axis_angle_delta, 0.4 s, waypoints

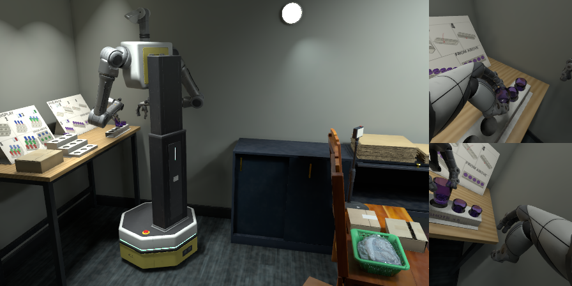R 446 -293 110, 21 0 -98, 98 -1 21, 53, tips 13 16 134, 26 85 135, 7 85 135, -11 44 71. L 505 -93 107, -3 -54 -84, -99 11 -3, 33, tips 14 -24 134, 26 -74 136, 7 -74 135, -11 -47 60. Base. Camera -1585 1520 665, 56 -78 -28, -81 -59 1

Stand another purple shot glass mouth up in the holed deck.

right position: 0.0 0.0 0.0; rotation: -0.95 0.31 -0.04 0.1; gripper: 5.3; thumb: 0.0 0.1 -0.1; index: 0.0 0.0 0.0; ring: 0.0 0.0 0.0
left position: -0.1 0.1 -1.2; gripper: 1.9; thumb: 0.2 -2.4 -0.6; index: -0.2 1.2 -0.3; middle: 0.0 1.0 -0.3; ring: 0.0 0.0 0.0
base: 0.0 0.0 0.0
